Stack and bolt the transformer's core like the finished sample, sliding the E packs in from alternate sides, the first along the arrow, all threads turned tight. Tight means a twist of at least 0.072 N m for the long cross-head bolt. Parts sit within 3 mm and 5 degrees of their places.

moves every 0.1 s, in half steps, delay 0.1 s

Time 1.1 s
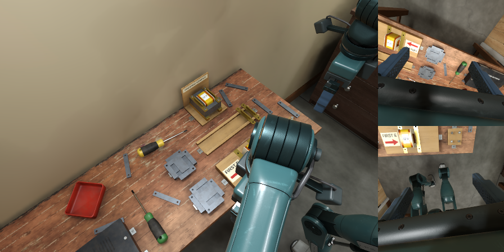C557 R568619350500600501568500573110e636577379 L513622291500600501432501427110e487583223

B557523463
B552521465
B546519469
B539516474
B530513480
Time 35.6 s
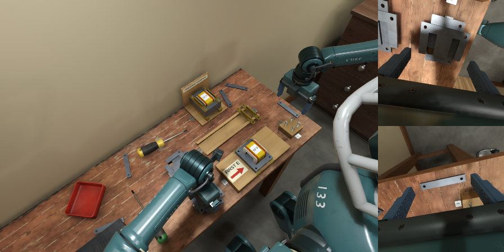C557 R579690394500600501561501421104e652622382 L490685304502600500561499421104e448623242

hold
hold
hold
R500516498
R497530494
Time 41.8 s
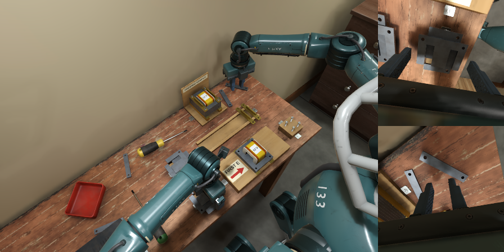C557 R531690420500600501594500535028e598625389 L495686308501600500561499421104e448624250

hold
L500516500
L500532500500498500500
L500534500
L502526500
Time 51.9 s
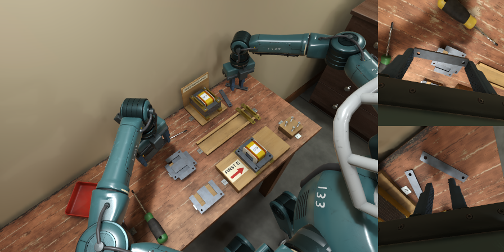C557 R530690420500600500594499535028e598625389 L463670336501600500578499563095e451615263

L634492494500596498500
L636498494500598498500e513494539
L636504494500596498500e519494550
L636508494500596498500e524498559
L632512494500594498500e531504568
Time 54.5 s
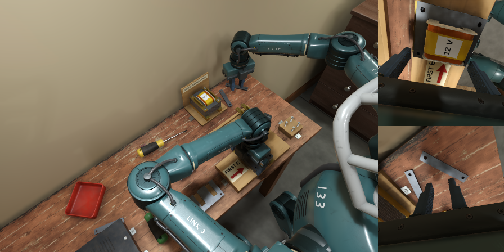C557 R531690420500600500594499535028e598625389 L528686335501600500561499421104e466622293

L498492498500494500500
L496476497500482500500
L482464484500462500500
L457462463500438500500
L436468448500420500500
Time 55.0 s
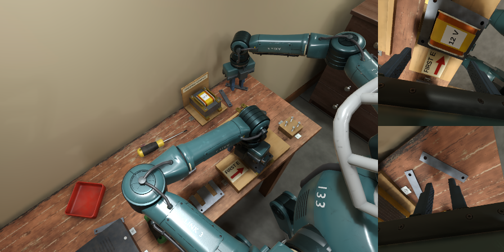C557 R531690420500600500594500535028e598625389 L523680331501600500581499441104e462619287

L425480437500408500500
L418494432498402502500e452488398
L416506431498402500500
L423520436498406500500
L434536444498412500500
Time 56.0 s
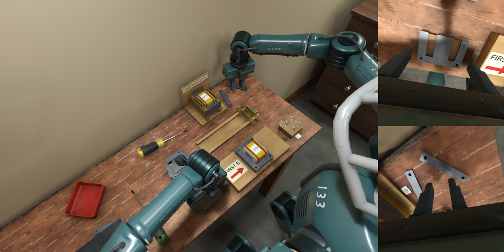C557 R530690420500600500594499535028e598625389 L495687307501600500579499561104e448623249

L500500500
hold
L500508500
L502524500
L502532500
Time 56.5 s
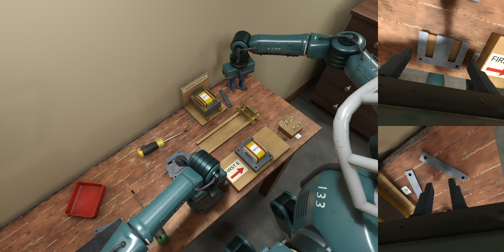C557 R531690420500600501594500535028e598625389 L495690307501600500579499561104e448624250

L500530500
L500520500e500504500
L500508500e500496502
L500502500500500500482
hold
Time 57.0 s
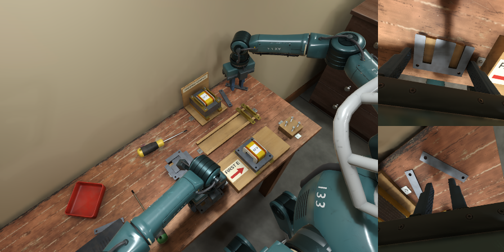C557 R530690420500600501594500535028e598625389 L496694307501600500579499561103e448625250

L500500500
hold
hold
hold
L500490500500506500500
L502476502500516500500
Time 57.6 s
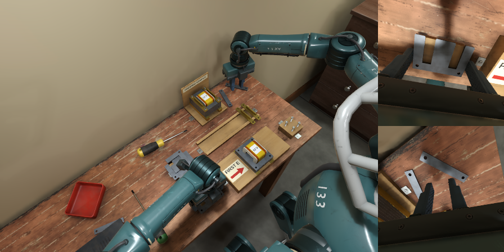C557 R530690420500600500594499535028e598625389 L496694307502600500580499560095e448625250

L509460509500536500500
L521446517500562500500
L537444531502580500500
L552452543500592500500e514472571
L562466552500598500500e524476588
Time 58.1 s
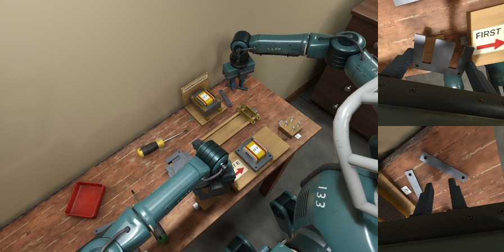C557 R530690420500600501594499535028e598625389 L503681313501600500600499502095e450619261

L564478556500598500500e533486592
L564490554500594498500e534496584
L559500551502586498500e534500572
L548510538502568498500
L527518523502544500500
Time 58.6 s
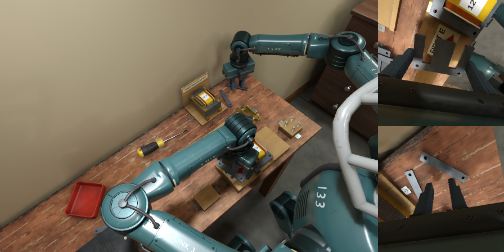C557 R531690420500600501594499535028e598626389 L519679327501600500569499428095e459617283

L512516511502524500500
L503508504500510500500
hold
hold
L504510501
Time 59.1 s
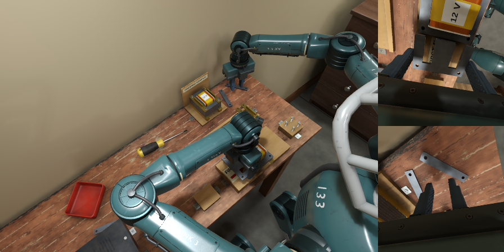C557 R530690420500600501594500535028e598626389 L521681329501600500561499421095e461619285

L509518505
L513516510500498502500
L518508516
L527502519
L531498522
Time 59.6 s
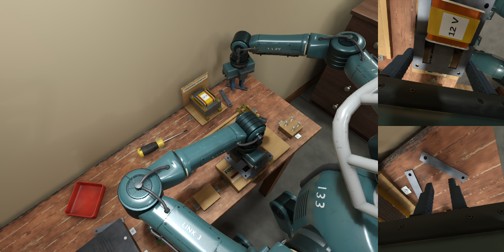C557 R531690420500600501594499535028e598626389 L525685332500600500562500421095e464621290

L534498526
L532500526
L527502521
L520502513
hold
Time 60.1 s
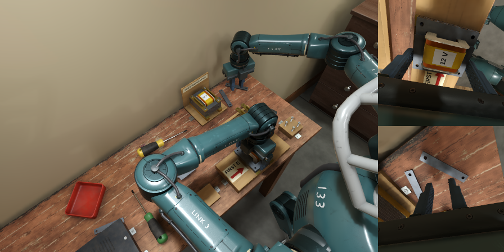C557 R531690420500600501594499535028e598626389 L533685338500600500562500421095e471621298

L502500502
hold
hold
R505486493500514500500 L500500500500500500510
R510468485500530500540 L500498500500500500509
R514448472500556500540 L498482498
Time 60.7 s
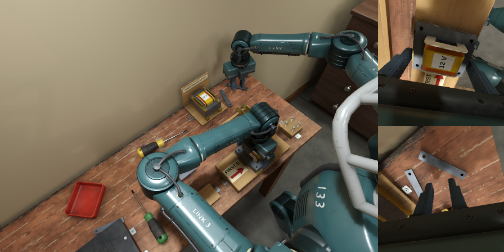C557 R531687418500600501597500525033e600624389 L533685338501600500562500421104e471621298

R516440457500582500540 L490462499
R503444447500590500540e520462501 L462444499
R483462446500592498540e496470497 L431436497
R460504469500596498540e463494493 L402450495500502498500
R447546499498596498535e442520490 L385468497
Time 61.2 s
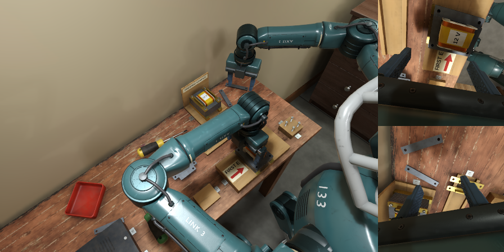C557 R529677406500600501583501445078e602616389 L519672338501600501561500421104e463615288

R452562519498588500500e442530490 L377484498
R465556523500576500500 L377496498
R480542519500552500500 L378516496498500500500
R489528512500526500500 L383530498
R497514504502510500500 L399550498500500500500
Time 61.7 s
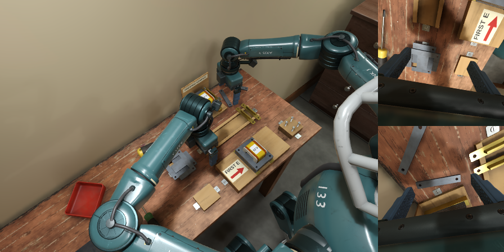C557 R521690411501600500538500408104e590623387 L485673337501600500561499421104e453618270

L423562498
R500500500500500502500 L456558500500500500500
L484544500
L496522501
L500506500
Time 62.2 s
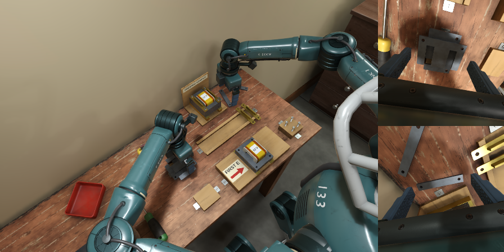C557 R521690411500600501537501407104e591624387 L474686336502600500561499421104e451625266

hold
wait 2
R499514504
R497526506
R497530504
R498524502
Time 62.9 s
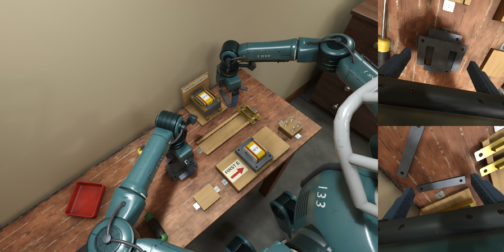C557 R520694412500600501537501407104e589626386 L474686336501600500561499421104e451624266

R500514500
R500506500500500500482
hold
hold
hold
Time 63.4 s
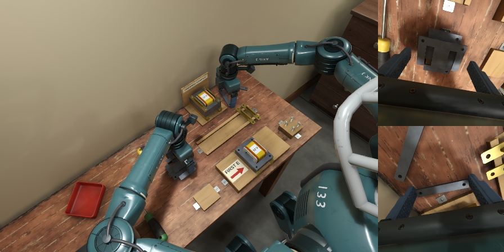C557 R520696412500600501537501407095e589627386 L474686336501600500561499421104e451624266

R502498498
R500482500
R502464500
R509454489500498500500
R519452473500496500500
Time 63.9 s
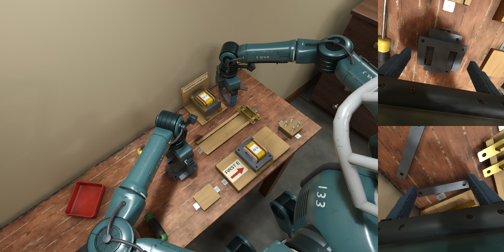C557 R520691412500600501537501407095e591624387 L474686336501600500561499421104e451624266

R535448449500492500500
R550446425500488498500
R554450408500488498500
R553454398500488500500e555460503
R548458393500486500500
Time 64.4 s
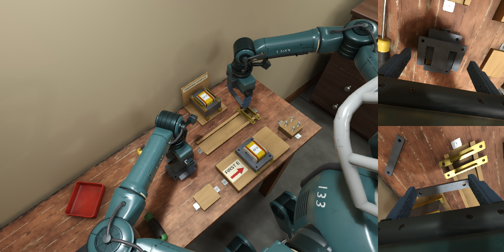C557 R532678393500600502546501411095e608614390 L474686336502600500561499421104e451625266

R545464387498486498500
R539472384498486498500
R533480383498486498500
R527490385498488498500
R520504396500488498500
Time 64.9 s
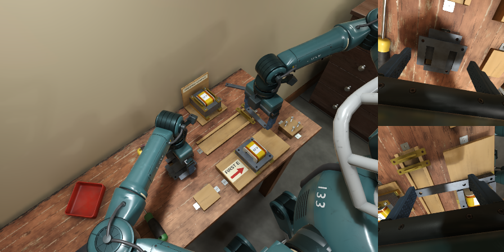C557 R542670362500600501557501418095e611608389 L474686336501600500561499421104e451625266

R511522430500492500500e471494496
R505536461498496500500
R502542484
R499540496
R498522498
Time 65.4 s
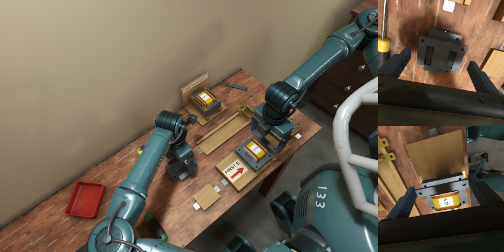C557 R545678348500600501561501421095e605610389 L474686336501600500561499421104e451625266

R500506500
R500500500
hold
R498502500
R496512499
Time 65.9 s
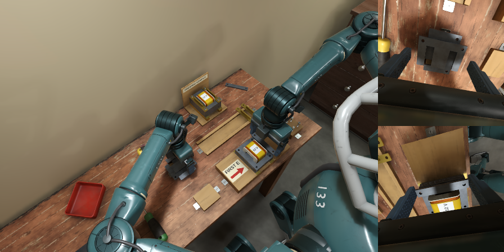C557 R544680348500600501561501421095e605611389 L474686336501600500561499421104e451625266

R493522495
R495522495
R496514497
R498506498
hold
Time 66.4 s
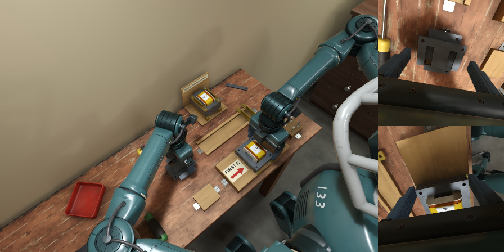C557 R543685347500600501561501421095e603613389 L474686336501600500561499421104e451625266

hold
hold
hold
R502500500
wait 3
R500500500500498500510 L498518498
R500498500500500500509 L497534496502498500500
R500482500498512502500 L498534498
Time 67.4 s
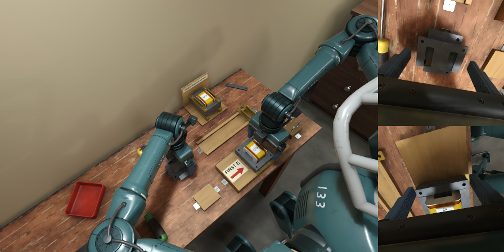C557 R543684347500600501561501421104e603613389 L474690336501600501561500421104e451626265

R499462506498526502500 L500528498500500500500
R498440529499550504500 L500516500
R495428553497572506500 L500506500500500500482
R495438581497588508500e560472498
R492460606499596510500 L502496500
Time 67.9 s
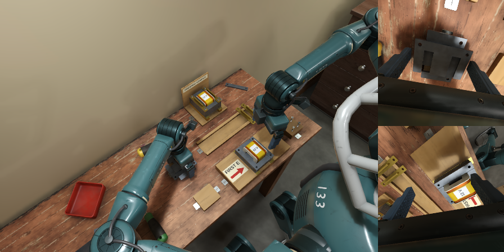C557 R543669358494600500511501401104e614607389 L474693336501600501561500421096e451628265

R490482620501598510500 L504478501
R491500624503596510500 L513456504e503474508
R491512624505596507500 L546442512
R488524623507598507500 L579436520
R486534621509598507500e478506503 L604444524
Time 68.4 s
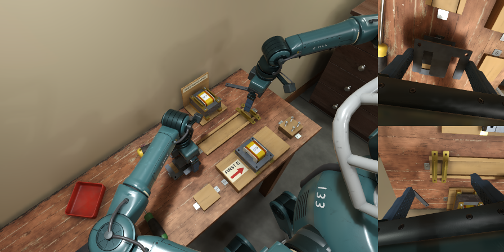C557 R540669392490599511426500432104e620609389 L484682338502600501562500421095e453622270

R486544617511598505500 L617456527
R483552611512596502500 L625468530
R482560603510594501500 L625476530
R481560581510582501500 L627482529500500500500
R481556557508566499500 L629488529
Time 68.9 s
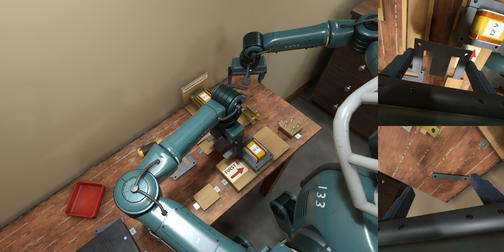C557 R536683421504597524401500515104e605615389 L517673347501600500562499421095e466617292

R484544532506542499500 L629496527
R490530513504520499500 L624506524
R494514503502506500500 L609518516
R498506498 L586528509
L545530502
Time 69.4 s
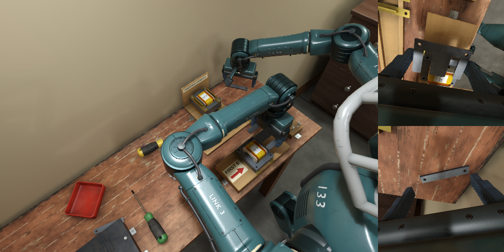C557 R534689426509596525406500535104e598619389 L549676352501600500562499421095e487618310

L511526494
L497516494
hold
hold
hold
L494510499
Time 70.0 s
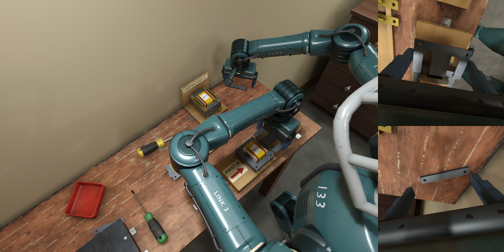C557 R534690426509596525406500535104e598619389 L550680351502600500562499421095e487620310

L489518495
L487516490
L482506486
L475500481
L469500478
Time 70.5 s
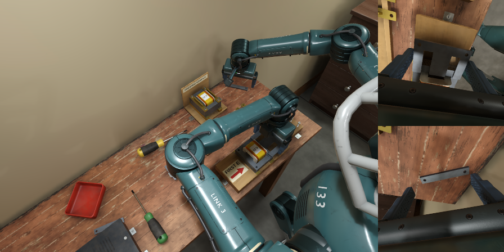C557 R534690426509596525406500535104e598619389 L547683349502600501562499421095e483622307

L467500476
L467500476
L473500479
L480502487e484492486
L491502493
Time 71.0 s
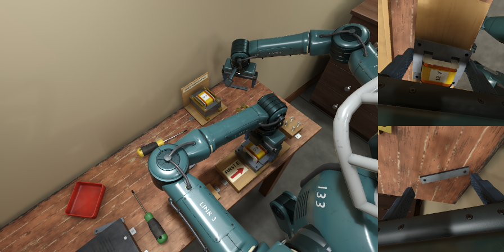C557 R534690426509596525406500535104e598619389 L538684343502600501561499421095e475621302

hold
hold
hold
R493512505 L500500500500502500510
R487524510 L498496500500500500509
